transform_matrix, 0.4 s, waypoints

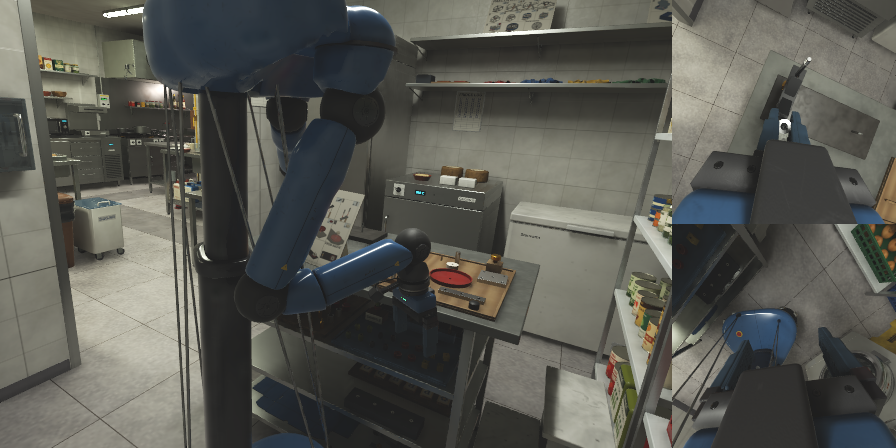R 269 -216 918, 15 0 -99, 8 -100 1, 94. L 365 876 1111, 35 35 -87, 76 -65 5, 17. Base. Camera -207 -851 1383, 38 89 -26, 93 -38 5
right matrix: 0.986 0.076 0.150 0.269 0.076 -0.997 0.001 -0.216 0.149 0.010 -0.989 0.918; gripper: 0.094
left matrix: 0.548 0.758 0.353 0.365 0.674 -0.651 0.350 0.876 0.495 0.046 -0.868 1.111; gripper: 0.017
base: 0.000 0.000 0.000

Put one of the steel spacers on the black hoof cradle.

right matrix: 0.986 0.076 0.150 0.269 0.076 -0.997 0.001 -0.215 0.150 0.010 -0.989 0.918
left matrix: 0.566 0.759 0.323 0.367 0.658 -0.651 0.378 0.874 0.497 -0.001 -0.868 1.077; gripper: 0.000
